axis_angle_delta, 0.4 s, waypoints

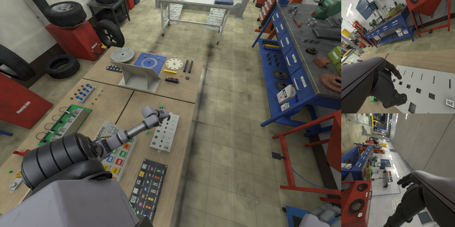R 508 -375 1270, 72 -62 -30, 67 53 52, 96, tips 15 -12 123, 26 105 124, 5 106 125, -16 106 122, -40 102 103. L 409 386 943, -4 -1 -100, -100 8 4, 23, tips 15 -20 125, 23 -73 126, 5 -43 74, -11 -41 66, -27 -38 59. Base. Camera 201 51 1763, 31 38 -87, 78 -63 0

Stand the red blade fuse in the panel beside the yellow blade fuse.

right position: 0.0 0.0 0.0; thumb: 0.0 0.0 0.0; ring: 0.0 0.0 0.0
left position: -2.0 7.6 -1.2; rotation: 0.01 0.05 1.00 28.9; gripper: 2.3; thumb: 0.0 0.0 0.0; index: 0.0 0.0 0.0; middle: 0.0 0.0 0.0; ring: 0.0 0.0 -0.1; little: 0.0 0.0 0.0
base: 0.0 0.0 0.0
